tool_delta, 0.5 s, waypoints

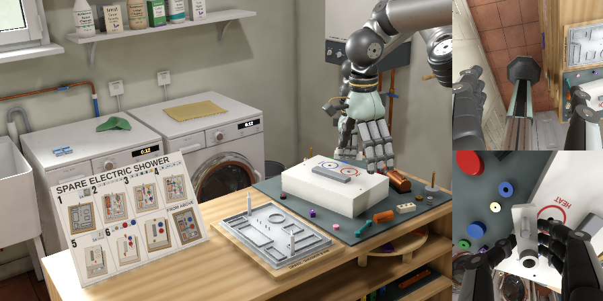R 398 764 1753, -1 100 -2, -27 -3 -96, 27, tips 0 -23 144, 23 21 146, 0 21 146, -23 21 146. L 270 465 1062, 0 100 0, -31 0 95, 126, tips 0 76 145, 23 -74 147, 0 -74 147, -23 -74 147. Base. Camera 903, -2 38 92, 100 6 0

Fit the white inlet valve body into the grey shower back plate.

R456697498499501459486t500519493i500490497m500490497r500490497 L500500500500500500500 B500500500
